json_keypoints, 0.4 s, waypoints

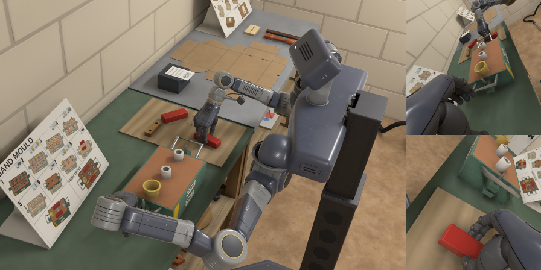R 434 -171 896, -1 -6 -100, 18 98 -6, 31, tips 15 24 124, 23 69 126, 6 69 125, -10 40 63, -21 39 57. L 391 479 1062, 6 -16 -98, -35 92 -17, 62, tips 15 -8 125, 21 -85 126, 4 -85 126, -13 -86 122, -28 -87 109. Base. Camera -123 1276 2109, 29 -73 -61, -91 -42 7
{"right": {"points": [434.3, -164.4, 1015.5, 428.9, -196.0, 897.1, 438.1, -146.3, 894.2], "thumb": [15.4, 23.7, 124.3], "index": [23.4, 69.2, 125.5], "middle": [6.1, 69.4, 125.4], "ring": [-9.8, 40.0, 63.4], "little": [-21.2, 39.4, 57.1]}, "left": {"points": [384.0, 498.5, 1180.4, 376.3, 516.6, 1055.1, 405.0, 440.9, 1069.4], "thumb": [15.0, -7.8, 124.5], "index": [21.2, -84.9, 125.6], "middle": [3.8, -85.1, 125.6], "ring": [-12.8, -85.8, 121.9], "little": [-27.7, -87.4, 109.2]}, "base": [0.0, 0.0, 0.000]}

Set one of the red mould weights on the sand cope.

{"right": {"points": [439.1, -150.1, 1080.9, 433.3, -173.6, 962.0, 441.7, -139.1, 960.1], "thumb": [18.3, 54.7, 113.3], "index": [21.4, 52.2, 120.5], "middle": [5.1, 53.4, 119.4], "ring": [-9.7, 39.9, 58.7], "little": [-20.7, 39.4, 53.7]}, "left": {"points": [384.0, 498.2, 1180.7, 376.2, 516.2, 1055.4, 404.9, 440.6, 1069.6], "thumb": [15.0, -7.9, 124.5], "index": [21.2, -85.1, 125.6], "middle": [3.8, -84.7, 125.5], "ring": [-12.7, -85.3, 121.8], "little": [-27.8, -87.4, 109.2]}, "base": [0.0, 0.1, 0.000]}
